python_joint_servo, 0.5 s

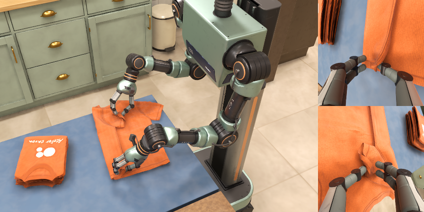R joints -15 -7 130 17 -84 5, 438 -134 35, 51 37 -78, 86 -19 47, 20, tips 0 -20 145, 12 18 146, -12 18 147. L joints 4 -4 113 11 -86 -4, 539 166 31, 50 -25 -83, -85 2 -53, 21, tips 0 19 145, 12 -18 147, -12 -18 146. Torso joints 676. Base. Camera 768 993 1162, -31 -66 -68, -91 42 1
right.servo_j([-0.254, -0.123, 2.271, 0.298, -1.469, 0.081])
right.gripper.move(0.020)
right.move_thumb(0.000, -0.020, 0.145)
right.move_index(0.012, 0.018, 0.146)
right.move_middle(-0.012, 0.018, 0.147)
left.servo_j([0.077, -0.061, 1.969, 0.197, -1.504, -0.065])
left.gripper.move(0.021)
left.move_thumb(0.000, 0.019, 0.145)
left.move_index(0.012, -0.018, 0.147)
left.move_middle(-0.012, -0.018, 0.146)
torso.move(0.676)
base.move(0.000, 0.000, 0.000)

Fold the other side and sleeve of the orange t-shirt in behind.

right.servo_j([-0.305, -0.092, 2.364, 0.341, -1.521, 0.120])
right.gripper.move(0.021)
right.move_thumb(0.000, -0.020, 0.146)
left.servo_j([0.031, -0.047, 2.082, 0.210, -1.582, -0.044])
left.move_index(0.012, -0.018, 0.146)
